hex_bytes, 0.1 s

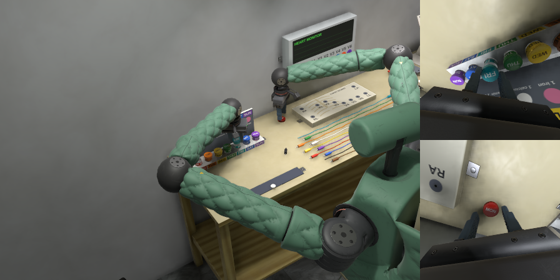R 201 1245 1778, 0 100 0, -45 0 -89, 51. L -28 1209 1569, 4 97 25, -99 0 17, 37. Base. Camera 1279, -7 61 79, 99 12 0

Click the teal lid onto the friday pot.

7FD809800800800800891809805801800800800C33800800800
